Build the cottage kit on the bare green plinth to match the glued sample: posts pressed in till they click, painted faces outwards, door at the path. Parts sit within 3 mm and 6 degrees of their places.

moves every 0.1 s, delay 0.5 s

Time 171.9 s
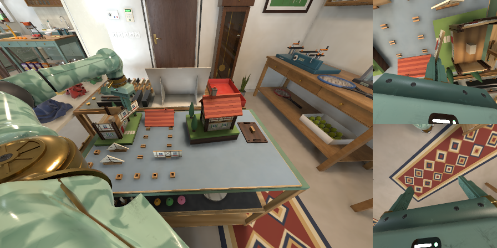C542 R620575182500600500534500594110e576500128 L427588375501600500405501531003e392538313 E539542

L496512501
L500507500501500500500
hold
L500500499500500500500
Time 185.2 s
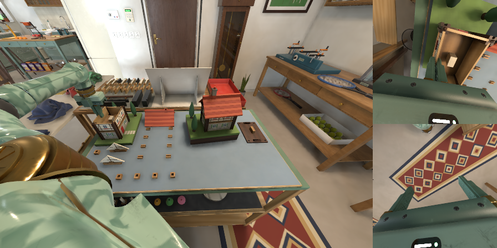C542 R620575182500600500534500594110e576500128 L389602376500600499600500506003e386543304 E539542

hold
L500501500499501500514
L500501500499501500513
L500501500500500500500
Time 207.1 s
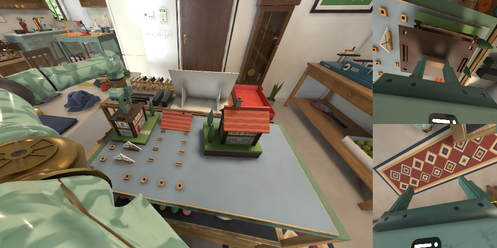C542 R620576182500600500534500594110e576500128 L428591377499600500515500599039e392537314 E539542

L499499499
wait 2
L496501504
L493503509
L492505511
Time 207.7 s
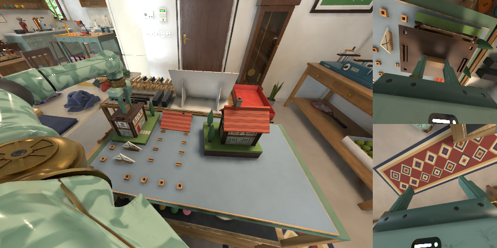C542 R620576182500600500534500594110e576500128 L428591376500600500515500599039e392537313 E539542

L493507511
L495507507
L498506502
L499506500
L500506500
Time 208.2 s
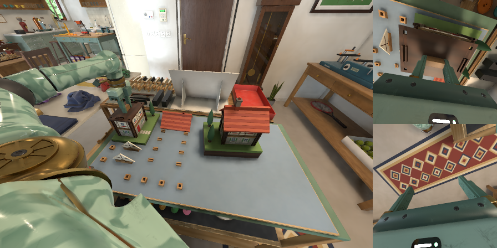C542 R620576182500600500534500594110e576500128 L426591378500600500515500599039e393537314 E539542

L500506500
L500505500
hold
hold
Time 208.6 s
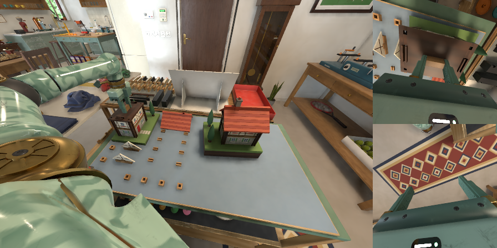C542 R620576182500600500534500594110e576500128 L424594381500600500515500599039e394538316 E539542

L500505500500500500514
L500505500500500500513
hold
hold
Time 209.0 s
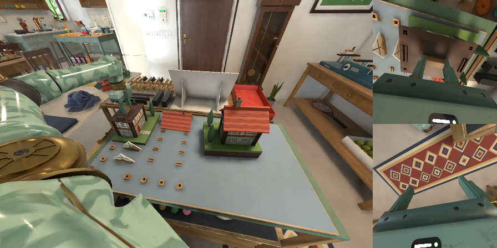C542 R620576182500600500534500594110e576500128 L424596382500600500515500599039e394538316 E539542

L500503499
L500498499
L500491499
L500480499
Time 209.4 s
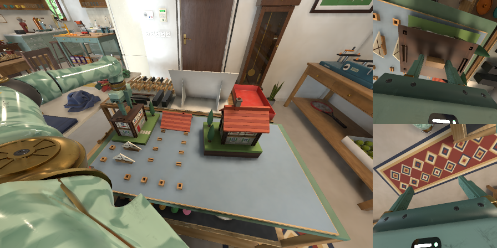C542 R620576182500600500534500594110e576500128 L424596382500600500515500599052e394538316 E539542

L500474496501500501496
L502479487501500505500
L505487476501500509494e492498491
L508490464501500513500e491499489
L510490456502501516494
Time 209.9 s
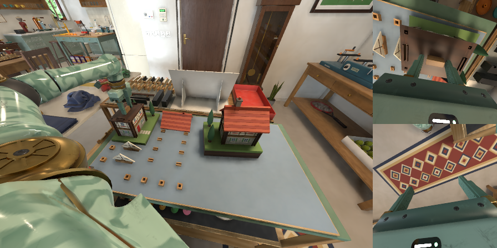C542 R620575182500600500534500594110e576500128 L424594381499600500515500599052e394538316 E539542

L510494453502501517500
L510499453502500517495
L509510458502500515500
L508522466501501513500
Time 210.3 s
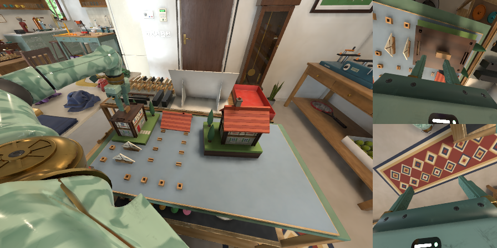C542 R620575182500600500534500594110e576500128 L425586374490600502515500599042e392536313 E539542

L506534476500501509500
L504541486500500505500
L501541493
L500537497500500501503
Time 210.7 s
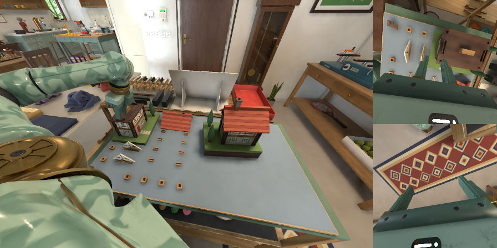C542 R620576182500600500534500594110e576500128 L430584355466594507516499599031e389535309 E539542

L500527499
L501517500500500499496
L501507500
hold
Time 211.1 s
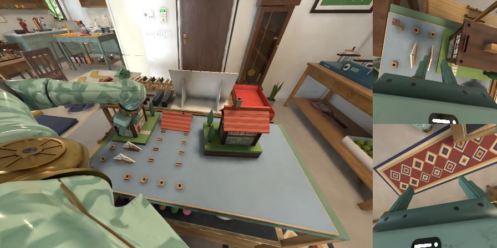C542 R620576182500600500534500594110e576500128 L432599346456589508517499599031e391536312 E539542

hold
hold
hold
hold
